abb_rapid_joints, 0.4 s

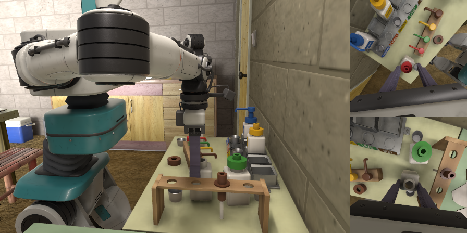R joints 96 45 -101 121 91 -82 75, 376 -165 73, 0 0 -100, 0 -100 0, 55. L joints 94 55 -82 121 -83 98 -163, 378 218 152, 0 0 -100, -76 -65 0, 58. Torso joints 326. Base. Camera 384 -769 359, -9 97 -23, 100 8 -3
T_ROB_R: MoveAbsJ [96.2,45.2,-100.7,120.8,90.7,-82.5,75.2], vmax, fine, tool0;
T_ROB_R: g_MoveTo 55.0;
T_ROB_L: MoveAbsJ [93.7,55.0,-82.0,121.4,-82.6,98.1,-162.5], vmax, fine, tool0;
T_ROB_L: g_MoveTo 58.1;
Set_torso [325.8];
Set_base [0.0,0.0,0.0];

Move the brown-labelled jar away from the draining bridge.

T_ROB_R: MoveAbsJ [95.7,45.5,-100.9,120.9,90.0,-81.8,75.1], vmax, fine, tool0;
T_ROB_R: g_MoveTo 65.2;
T_ROB_L: MoveAbsJ [95.9,46.5,-84.4,119.5,-81.1,96.7,-115.1], vmax, fine, tool0;
T_ROB_L: g_MoveTo 37.8;
Set_base [0.1,-0.1,0.0];
